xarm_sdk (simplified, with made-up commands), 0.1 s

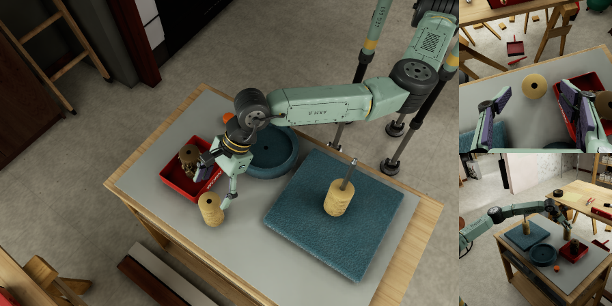R 902 -404 158, 45 -27 -85, -51 -86 0, 86. Camera 1209 -169 922, -46 -26 -85, -38 92 -8
arm.set_servo_cartesian([902.0, -404.4, 157.9, -179.9, -31.6, -31.0])
arm.set_gripper_position(610)

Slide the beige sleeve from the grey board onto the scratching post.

arm.set_servo_cartesian([909.7, -408.1, 130.0, -179.9, -31.5, -31.0])
arm.set_gripper_position(547)
